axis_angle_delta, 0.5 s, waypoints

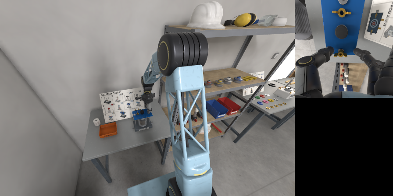R 680 -13 1008, 1 0 -100, 100 1 1, 54, tips 0 -39 176, 30 124 157, 0 37 178, -30 123 159. Camera 23 180 1656, 76 -22 -61, -28 -96 0

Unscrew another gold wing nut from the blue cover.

position: -1.0 -1.8 0.0; rotation: 0.04 0.56 -0.83 0.5; gripper: 5.4; thumb: 0.0 0.0 0.0; index: 0.0 0.0 0.0; middle: 0.0 0.1 0.0; ring: 0.0 0.2 -0.2
